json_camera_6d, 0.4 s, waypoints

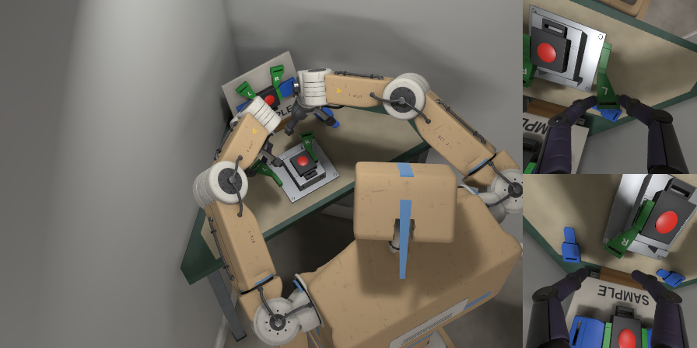R 107 -140 2029, -5 31 95, -70 67 -25, 65, tips 0 -41 146, 0 40 146. L -10 -19 1979, 8 42 90, -63 72 -28, 29, tips 0 20 145, 0 -25 146. Base. Camera 1877, -8 -42 -90
{"right": {"position": [0.107, -0.140, 2.029], "rotation": [0.713, 0.678, -0.179, -0.699, 0.669, -0.253], "gripper": 0.065, "thumb": [0.000, -0.041, 0.146], "index": [0.000, 0.040, 0.146]}, "left": {"position": [-0.010, -0.019, 1.979], "rotation": [0.774, 0.545, -0.323, -0.628, 0.724, -0.284], "gripper": 0.029, "thumb": [0.000, 0.020, 0.145], "index": [0.000, -0.025, 0.146]}, "base": [0.000, 0.000, 0.000]}

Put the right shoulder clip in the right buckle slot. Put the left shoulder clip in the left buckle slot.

{"right": {"position": [0.109, -0.141, 2.029], "rotation": [0.713, 0.678, -0.179, -0.699, 0.667, -0.257], "gripper": 0.065, "thumb": [0.000, -0.042, 0.146], "index": [0.000, 0.041, 0.146]}, "left": {"position": [-0.008, -0.021, 1.979], "rotation": [0.774, 0.544, -0.324, -0.629, 0.722, -0.289], "gripper": 0.014, "thumb": [0.000, -0.007, 0.132], "index": [0.000, 0.019, 0.122]}, "base": [0.022, -0.016, -0.086]}
